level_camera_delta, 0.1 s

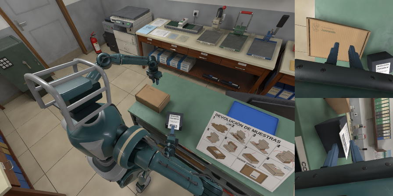R 90 859 423, 24 17 96, 4 -99 16, 30. L -7 731 767, 8 99 7, 77 -1 -63, 25. Base. Camera 1786, -8 76 64, 100 10 0

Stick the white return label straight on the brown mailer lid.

R502500508500500500500 L500501500 B500500500
